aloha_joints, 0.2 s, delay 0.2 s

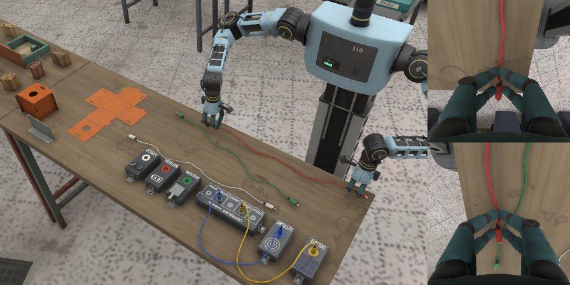R joints -17 71 -2 115 66 -80 23, 358 -392 54, 1 2 -100, 100 2 1, 0, tips 19 -8 131, 19 6 132, -19 11 130, -19 -13 130. L joints 19 57 -44 126 53 -90 54, 351 217 55, 3 -3 -100, -100 -2 -3, 0, tips 19 6 131, 19 -6 132, -19 -11 131, -19 13 130. Torso joints 801. Base. Camera 1349 308 1194, -57 -40 -72, -57 82 0
[0.329, 0.999, -0.771, 2.204, 0.917, -1.569, 0.946, 0.00, 0.019, 0.006, 0.131, 0.019, -0.006, 0.132, -0.019, -0.011, 0.131, -0.019, 0.013, 0.130, -0.293, 1.245, -0.033, 2.003, 1.152, -1.389, 0.403, 0.00, 0.019, -0.008, 0.131, 0.019, 0.006, 0.132, -0.019, 0.011, 0.130, -0.019, -0.013, 0.130, 0.801, 0.000, 0.000, 0.000]

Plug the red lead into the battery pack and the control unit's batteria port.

[0.438, 1.013, -0.685, 2.290, 0.892, -1.606, 0.963, 0.00, 0.019, -0.009, 0.123, 0.019, 0.019, 0.117, -0.019, 0.011, 0.120, -0.019, -0.009, 0.120, -0.314, 1.270, 0.180, 2.071, 1.196, -1.386, 0.414, 0.00, 0.018, 0.009, 0.123, 0.019, -0.018, 0.117, -0.019, -0.009, 0.120, -0.019, 0.008, 0.120, 0.801, 0.000, 0.000, 0.000]
